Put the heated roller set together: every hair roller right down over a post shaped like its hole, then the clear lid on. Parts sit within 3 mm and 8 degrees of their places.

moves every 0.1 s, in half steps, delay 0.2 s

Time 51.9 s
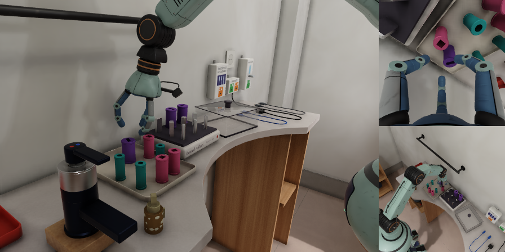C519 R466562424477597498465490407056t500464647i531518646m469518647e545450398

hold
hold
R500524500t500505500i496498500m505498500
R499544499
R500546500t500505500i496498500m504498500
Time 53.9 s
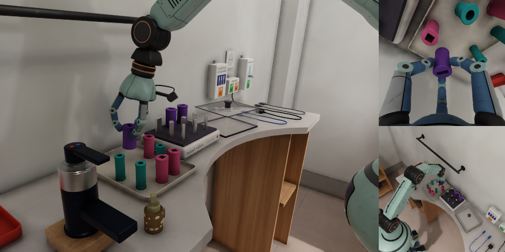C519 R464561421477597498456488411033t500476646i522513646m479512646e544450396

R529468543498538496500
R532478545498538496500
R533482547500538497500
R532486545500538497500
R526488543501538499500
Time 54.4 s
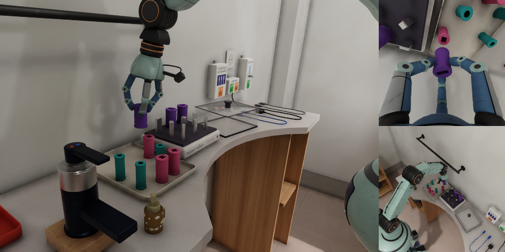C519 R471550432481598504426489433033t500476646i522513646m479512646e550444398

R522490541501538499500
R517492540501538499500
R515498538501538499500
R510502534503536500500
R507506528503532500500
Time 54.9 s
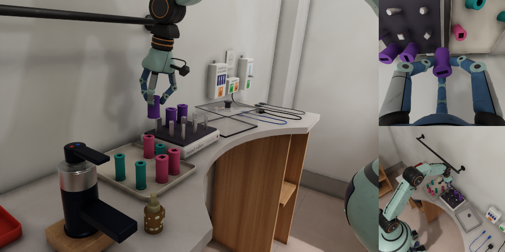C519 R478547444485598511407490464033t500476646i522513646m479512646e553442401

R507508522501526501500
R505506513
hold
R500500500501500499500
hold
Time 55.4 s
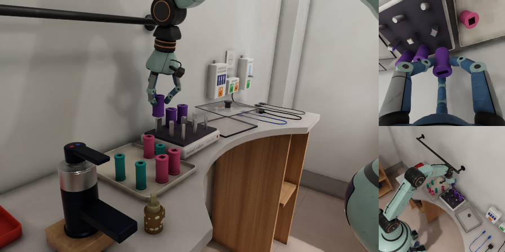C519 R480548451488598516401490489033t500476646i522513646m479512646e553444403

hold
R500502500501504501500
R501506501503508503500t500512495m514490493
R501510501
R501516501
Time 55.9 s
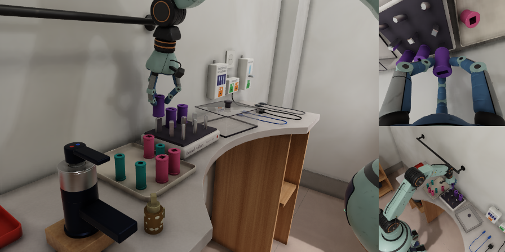C519 R480548451488598517401490490033t500476646i522513646m479512646e553444402

R500526500
R500534500500502500500
R501540499
R501544499
R503534500
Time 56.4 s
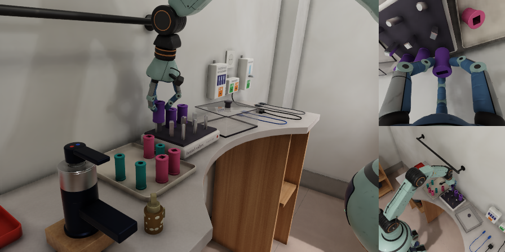C519 R480554451488598518401489493033t500476646i522513646m479512646e551446403

R503522500
R501510499
R501504499
hold
Ri485490493
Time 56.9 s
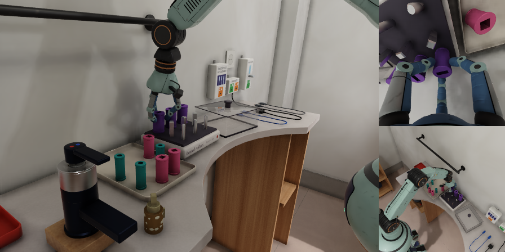C519 R480562452488598519401489493033t500476646i522513646m479512646e549450405

Rt500509497i489492495m511492495
Rt500503499i496497499m504497499
R501498499t500499500i501501500m499500500
Rt500497500i503502500m498501500
R500494500t500495500i504502500m496502500
R500476500t500493500i506503500m495503500
R500458494i504502500m495503500
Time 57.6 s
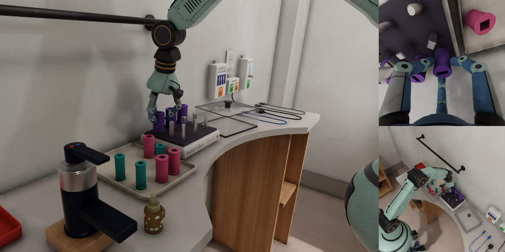C519 R481562451488598518401489493038t500474646i524514646m476514647e549450405

R496458466494506500500m497502500
R490472434489514501500m499501500
R485506416483520498500t500499500
R480534412481524497500
R484550429480522495500
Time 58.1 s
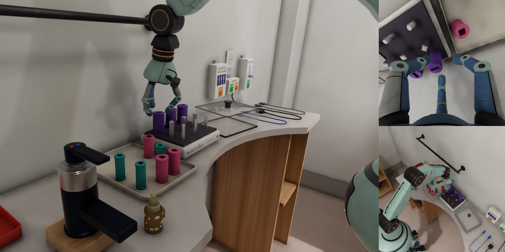C519 R479554442489598514401489501049t500468646i528517646m471516647e551445401

R489548450483516495500
R493530475489508498500
R497510492
hold
R501500501500500500500
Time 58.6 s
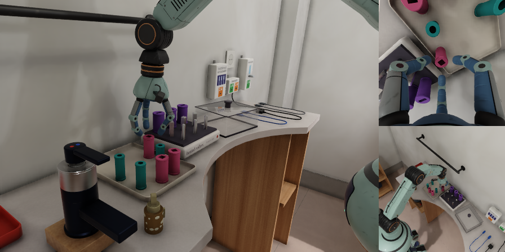C519 R476564427493600502402493517050t500467646i528517646m471517647e545451398

hold
R500502500t500504501i497498501m504497500
R500516500
R500532500t500505500i496498500m505497500
R499534501t500506500i495497500m505498500
R500526500t500506500i495497500m505498500
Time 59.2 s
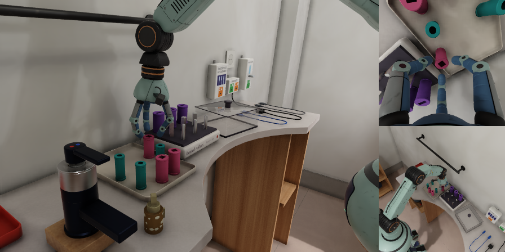C519 R476566427493600501402493517043t500470647i526515647m474514647e544452399

R500514500t500506500i496497500m505498500
Rt500506500i495497500m505497500
Rt500506500i495497500m505497500
Rt500502499i498499499m501499499
Rt500506497i493496496m507495496
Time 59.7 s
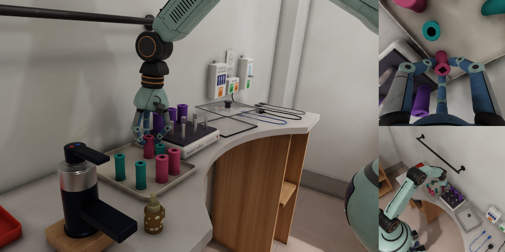C519 R476571427493600501402493516029t500479647i520512647m480512647e542455399

Rt500511495i487492493m514491493
R500496500t500514494i483490491m517490491
R500476500
R503452503t500513494i484491492
R512434514500502500500
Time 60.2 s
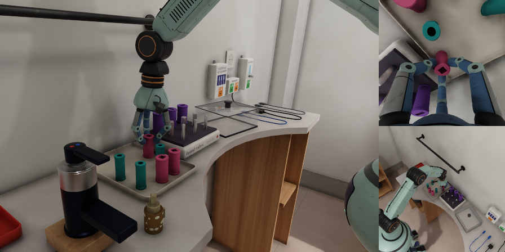C519 R476570427493600501402493516026t500480647i519511646m482511646e542455399

R521420527500504500500
R530418541500504500500
R538424551500506500500
R544444556499506499500
R550462564500506497500
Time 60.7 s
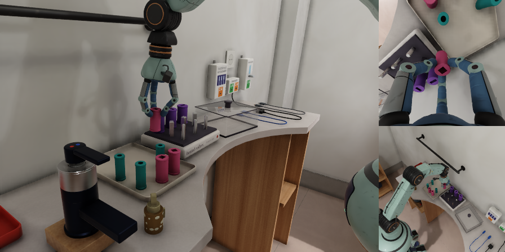C519 R481551434493600502402493519026t500480647i519511646m482511646e551444399

R554484565500506497500
R555502564
R549514559501504499500
R540516548501504499500
R522512526
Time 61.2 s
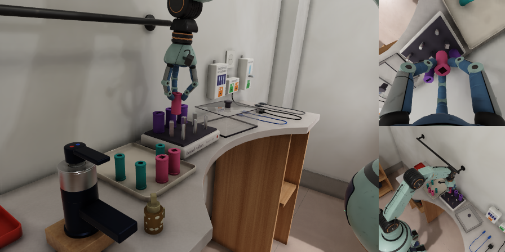C519 R496545451494600501403494524026t500480647i519511646m482511646e559439405

hold
hold
hold
R503504500501502499500
R503510500503506497500
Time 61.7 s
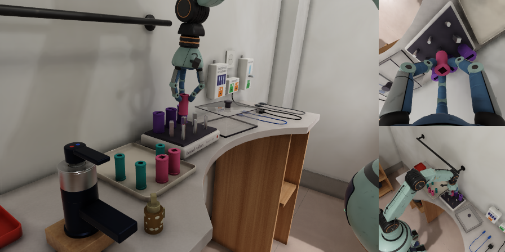C519 R500547456495600502403495525026t500480647i519511646m482511646e561440408

R501514499
R499518499
R500524500
R501532501
R501540501
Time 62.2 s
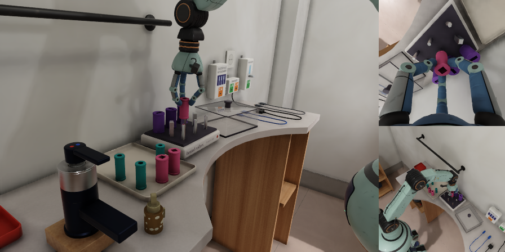C519 R500550456496600503404495528026t500480647i519511646m482511646e560441408

R500544500
R500534500
R501522499
hold
R501502499
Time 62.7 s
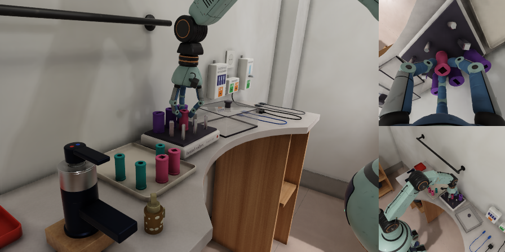C519 R500560456496600503404496528026t500480646i519511646m482511646e557446410

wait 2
Rt500506497i492496496m508494496
Rt500499500i499500500m501500500
Rt500498500i502501500m498501500
R500496500t500496500i504502500m497502500
R500474500t500489500i509505500m492504500
R498454496500498500500t500489500i509505500m490505500
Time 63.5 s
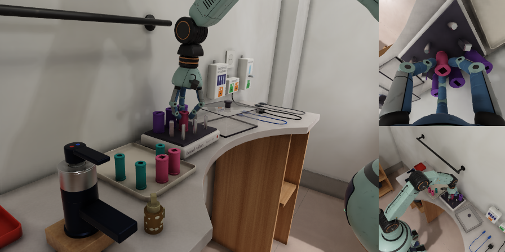C519 R500561456496600503404495528031t500478646i520512646m480513647e557446411

R494458473500492500500i505503500m494503500
R486474447501486499500m497501500
R482492419500480497500m500499500
R478504399500476497500
R479514392497472497500
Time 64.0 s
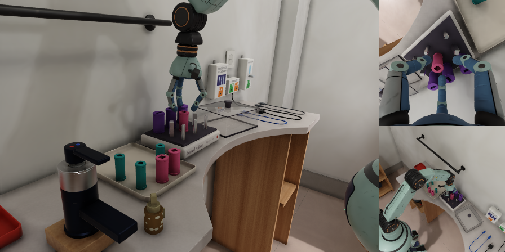C519 R498552448496600504402496520050t500467646i528517646m471517647e559441406

R479520392497470497500
R479526392497472497500
R481526393497474497500
R481528396497476497500
R483530400499480499500
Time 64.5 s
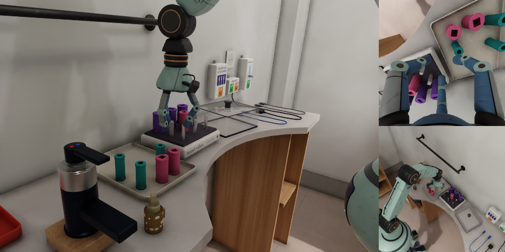C519 R493557418499600501400499494050t500467646i528517646m471516647e555438394

R483528412499486499500
R487522431499490499500
R494512465
hold
R500500500
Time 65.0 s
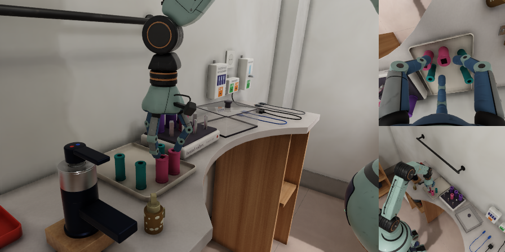C519 R488564395500600501402500479050t500467646i528517646m471516647e548440385

hold
R499502501t500505500i496497500m505497500
R499514501
R499528501t500505500
R500530500t500505500i496498500m505497500
R500524500t500505500i496498500m505497500
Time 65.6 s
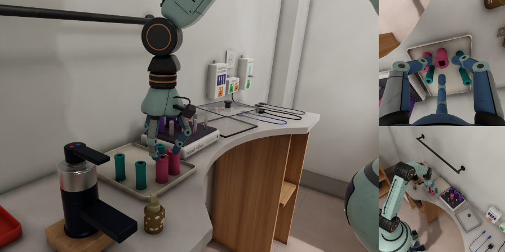C519 R488566395500600500402500479043t500471646i526515646m475515647e547441384

R500512500t500505500i496498500m505497500
Rt500505500i496498500m505497500
Rt500505500i496498500m505497500
Rt500499500i499499500m500500499
Rt500504498i494496497m507496496
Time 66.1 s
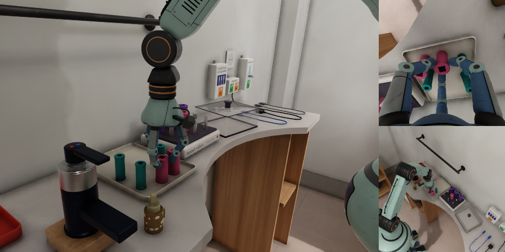C519 R488571395500600500402500480030t500478647i521512647m481511647e545444385

Rt500510495i488493494m513492493
R500496500t500510496
R500476500m511493495
R499454504
R487434518499506501500
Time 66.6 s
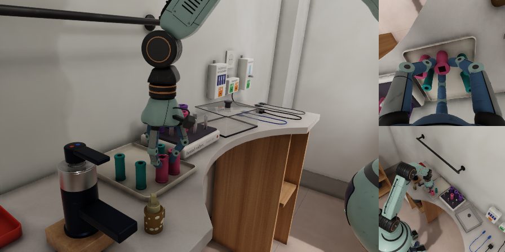C519 R488570395500600500402500480027t500479646i520511646m482510646e545444385

R478424536497512503500
R486428557497518503500
R504438576497524503500
R525452585499528501500t500510496i488493494m513493494
R541464591500530497500t500511495i486492493m514492493
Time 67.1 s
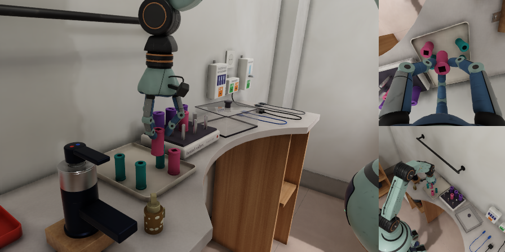C519 R485553403498600499401498488027t500479646i519511646m482510646e552437387

R553474594501534496500t500510496i488493495m513492494
R556480596501536496500t500509497i490494496m511493495
R557484595501536496500
R555488594501534496500t500509496i489493494m512493494
R553492597501532496500t500509496i489494495m511493495
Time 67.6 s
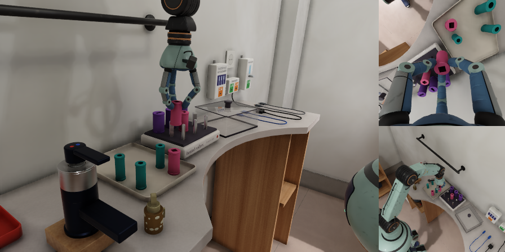C519 R497544428499600499402499518027t500479646i519511646m482510646e561433395

R546498598503530497500t500510495i488493494m513492494
R533506600501528499500t500509496i490494495m511493495
R517514597503524500500t500510496i488493495m513492494
R500520584501518501500t500509496i489493495m512493494
R489522566501514501500t500511496i487492494m514492493
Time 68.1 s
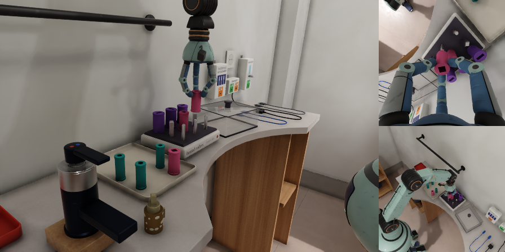C519 R510542454501600499412502547027t500479646i519511646m482510646e565436406

R492514536501508501500t500512495i486491493m515491492
R496504510t500511496i487492494m514492494
Rt500509496i489493495m512493494
Ri490494495m511493495
hold
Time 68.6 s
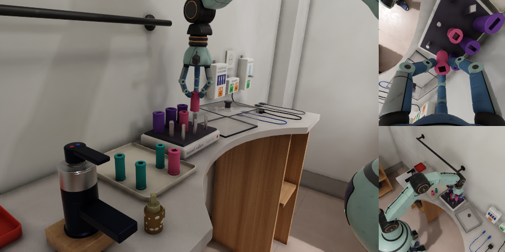C519 R509546469500600499417501556026t500479646i519511646m482510646e563444414

R500502500501500499500
R501506499503498497500
R501512499
R501516499
R500526500
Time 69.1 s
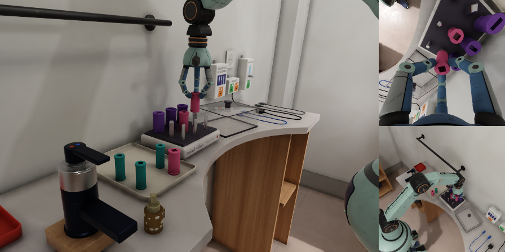C519 R509547468501600501417501555027t500479646i519511646m482510646e562444414

R500534500
R500542500
R500542500
R501534499i489493495m512493494
R501522499t500511495i487492494m514492493
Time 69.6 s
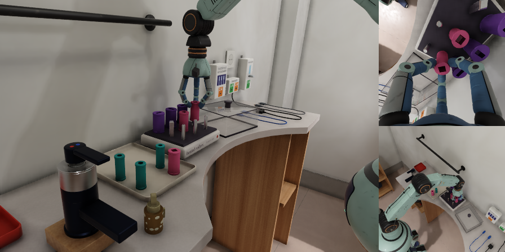C519 R509556469502600501417501555027t500479646i519511646m482510646e560447416

Rt500512495i486491493m515491492
Ri485491493m516490492
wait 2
Rt500506498i492495497m508495497
Rt500501500i500499500m501500500
Rt500498500i502501500m498501500
R501496499t500496500i504502500m497502500
R500476500t500489500i509505500m490505500
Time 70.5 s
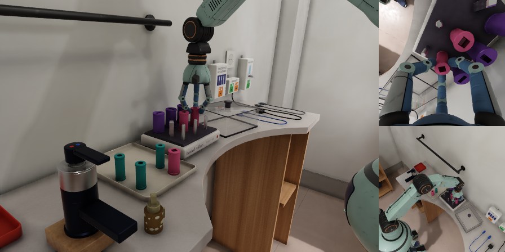C519 R509560469501600501417501555029t500478647i520512646m481511647e559449417

R498458493m490506499
R492460461500496500500i505503500m493504499
R487474426500492500500m498501500
R481490405500488500500
R478504396500484500500
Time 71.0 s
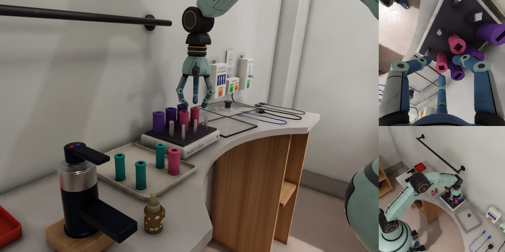C519 R508553463501600501415501553050t500468647i528517646m471517646e561445414

R478514393499484501500
R478518391499484501500
R477522395499482501500
R475526396497482500500
R477530398497484500500
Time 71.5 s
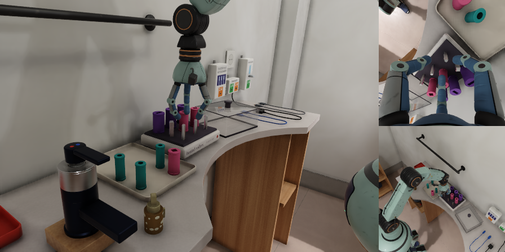C519 R502555434500600502408500540050t500467647i528517646m471516647e559437401

R477534398497486500500
R479530413499490501500
R483524433499492501500
R490514464
hold
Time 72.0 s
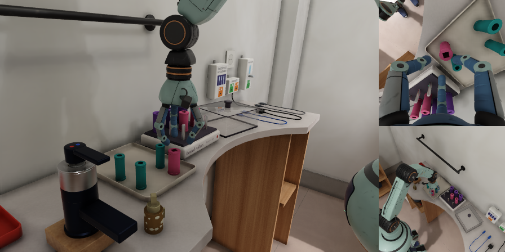C519 R496563408500600501404500528050t500467647i528517646m472516647e553438390

hold
hold
R500516500t500505500i496497500m505497500
R500530500
R501530501t500505500m505497500
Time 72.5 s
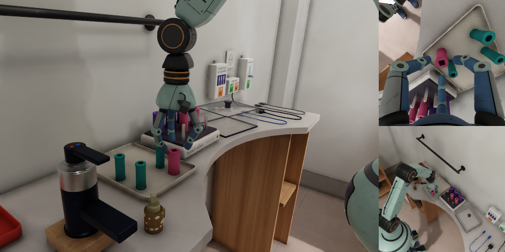C519 R495565405499600500404499527050t500467647i528517646m472516647e552438389

R501524501t500505500i496498500m505497500
R500512500t500505500i496498500m505497500
Rt500505500i496498500m505497500
Rt500505500i496498500m505497500
Rt500505500i496498500m505497500
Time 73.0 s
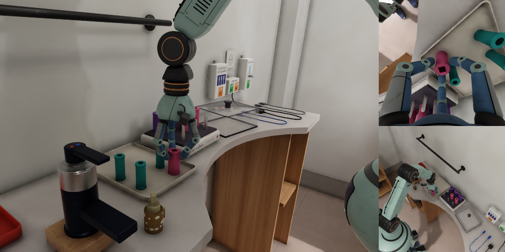C519 R495571405500600500404500527033t500476647i522513646m479512647e549442390

Rt500501500i499499500m502499499
Rt500505498i493496497m508495496
R500498500t500510495i487492493m514492492
R500474500t500514493i483490491m517490490
R499448507t500513494i484491492m516490491
R502434537500506500500
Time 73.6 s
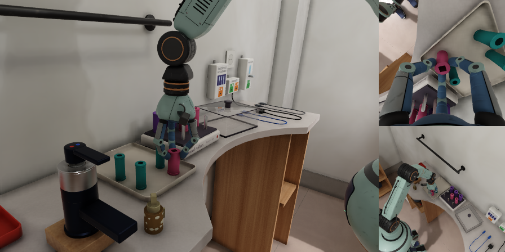C519 R495571405500600500404500527027t500479647i520511646m483510647e549442390

R502432572500516497500
R496434591500522497500
R490440594500524500500
R486446596500526500500
R483456596500526500500
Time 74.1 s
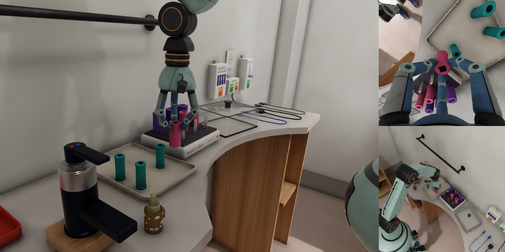C519 R495554418501600500407501537026t500480646i520511646m483510646e556436393

R484482586501522501500
R486506569501516499500
R490510537501508499500
R496504510501504501500
R501500499
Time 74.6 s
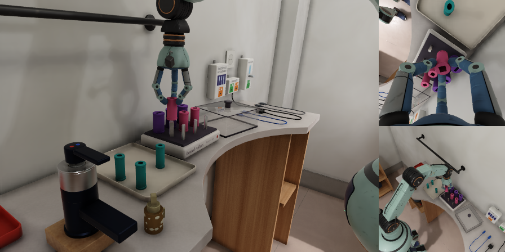C519 R491546442501600499417501556026t500480646i520511646m483510646e555442402

hold
hold
hold
R503502503500502500500
R506504505499504499500
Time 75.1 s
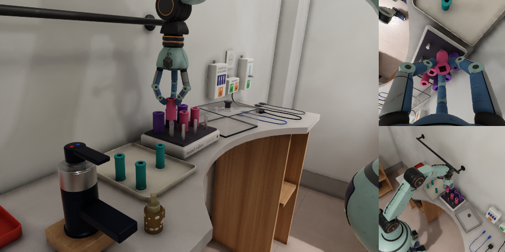C519 R491546443500600500418500557026t500480646i520511646m483510646e555442403

R504506504
R501508501
R500510500
R500514500
R500522500
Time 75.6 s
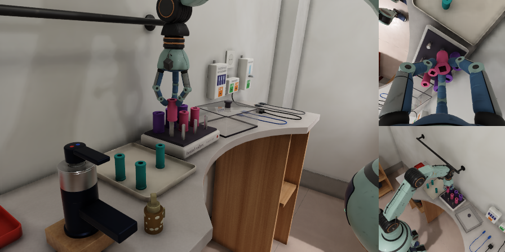C519 R491548444501600499419501559026t500480646i520511646m483510646e555443404

R501532499
R501540499
R500544500
R500534500
R503522500
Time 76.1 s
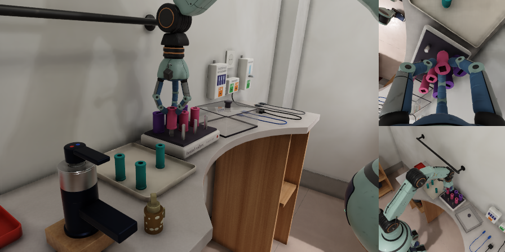C519 R491555444501600499419501558026t500480646i520511646m483510646e553446405

R501510499
R501504499
hold
hold
R501500499t500506498i492495497m508495497
Rt500500501i499500500m501500500
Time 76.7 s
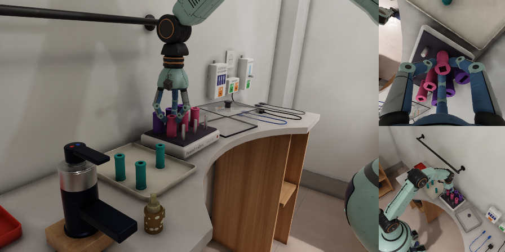C519 R491560444500600499419501558027t500480646i520512646m483511647e551448406

Rt500498500i502501500m498501500
R501496499t500496500i503502500m497502500
R500476500t500492499i506503499m493503499
R497458497t500493500i506503500m493503500
R489462476i503501500m495502500
R478478453501498501500i500500501
R466492434501496501500
